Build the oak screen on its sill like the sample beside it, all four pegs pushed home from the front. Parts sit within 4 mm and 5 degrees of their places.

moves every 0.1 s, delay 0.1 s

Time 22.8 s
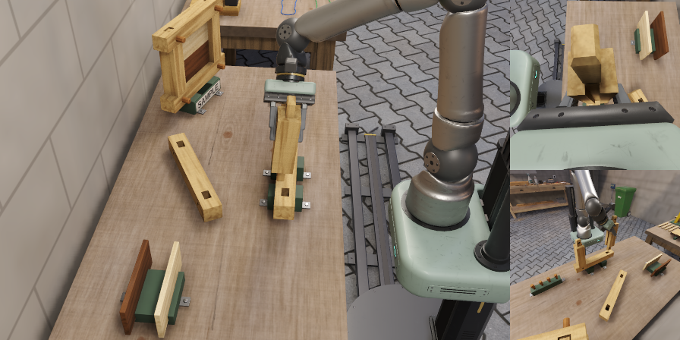C541 R514686493494574434400496505050e594603505

R502514505494504496500e494504522
R501515502e495504518
R501512501499500500500e497503510
R501506499
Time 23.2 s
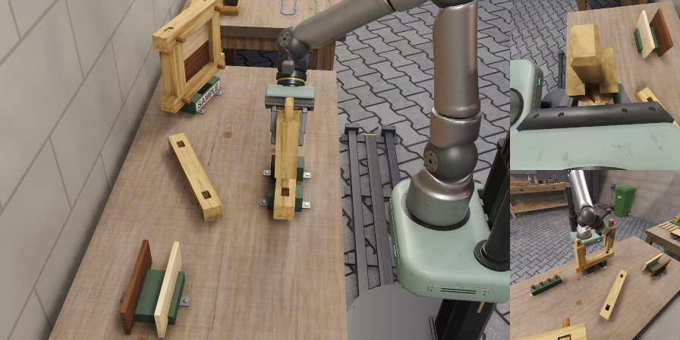C541 R515692495494571429400500508050e592604512

R500501500
hold
hold
R500504500
R500508499
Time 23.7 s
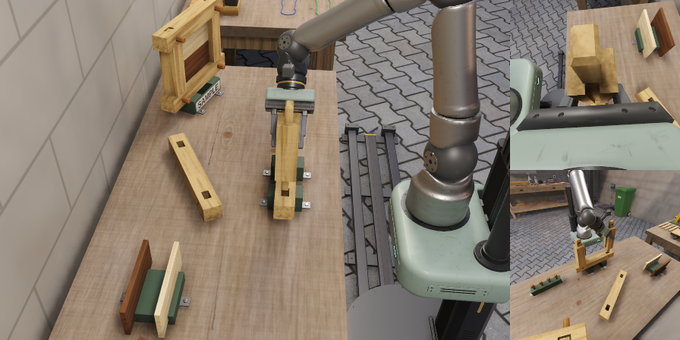C541 R515693495494571430400500508050e592604513

R500509499
R501509500
R501512501500500499500
R500516500
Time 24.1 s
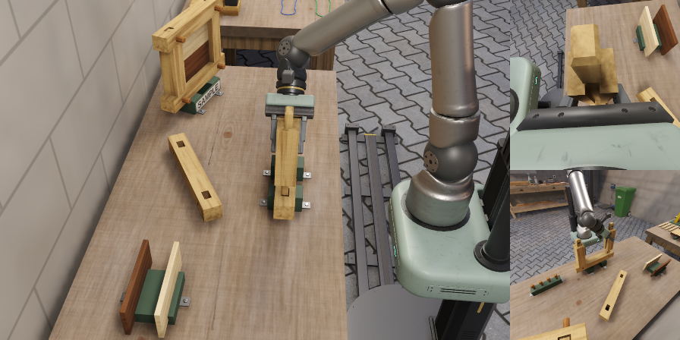C541 R515697494494571429400500508050e591605515

R500518500
R500517500
R500513501
R500508501
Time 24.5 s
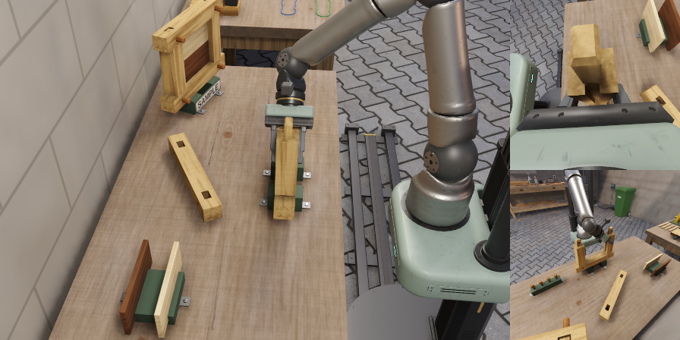C541 R515705494495571429400501508050e587608521

hold
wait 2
R500499500
hold
hold
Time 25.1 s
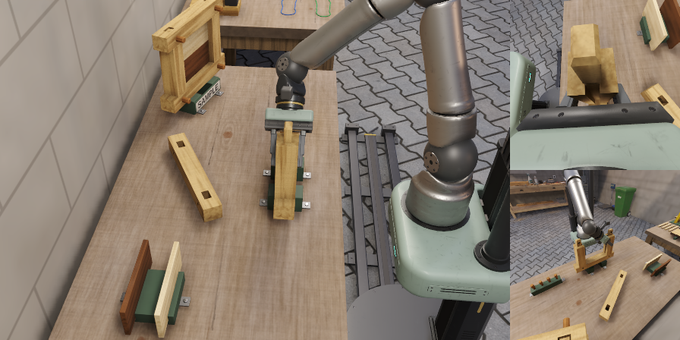C541 R515706494495571430400501508050e587608521

hold
R500500500500500500520
hold
hold
hold
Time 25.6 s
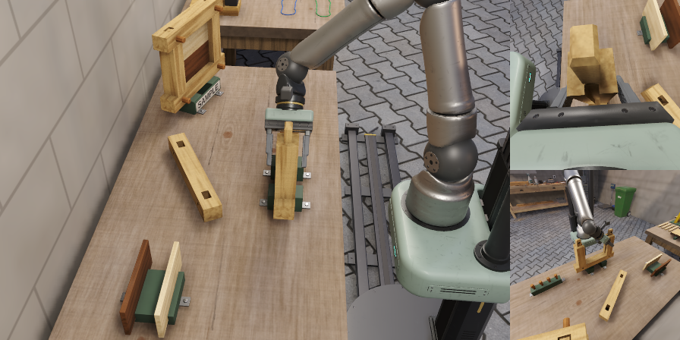C541 R515706494495571430400501508070e587608521

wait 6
R500492500
R500482502
R501469504
R501459504500501500500
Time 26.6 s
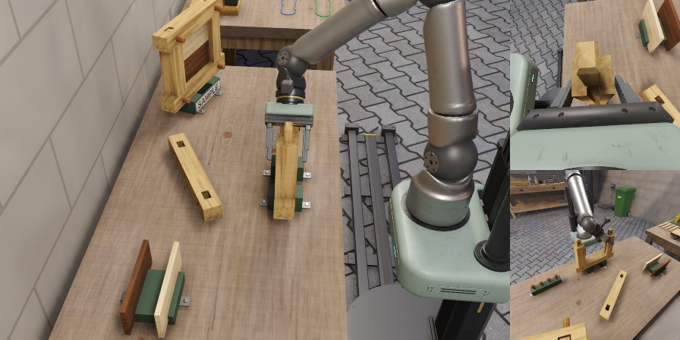C541 R515699495495571430400501508070e590606516

R499456500499504498500
R497461496499508494500
R495475491499512492500
R494488487499514491476
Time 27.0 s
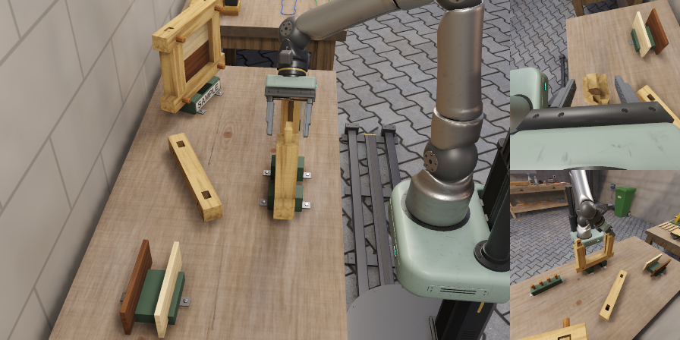C541 R514683494491571430402508520070e595603505

R493494486498515490500
R492495486498516490500
R491497486499516490500
R490498487499515490500
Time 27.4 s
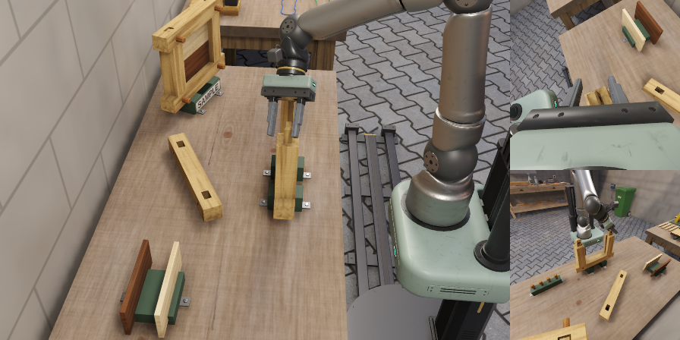C541 R511680488487571431410521539046e597602501

R489499487499515490500
R488499487499515490500
R488500487499515490500
R487501487499516490500
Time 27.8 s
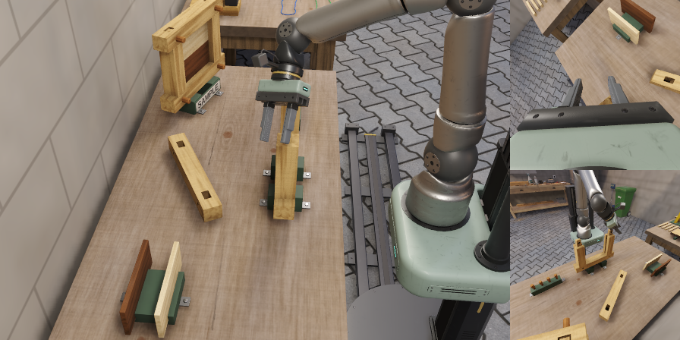C541 R506680482482573434426534558046e597602499

R486502487499516490500
R486503487499515490500
R486504488499515490500
R486504488499516490500
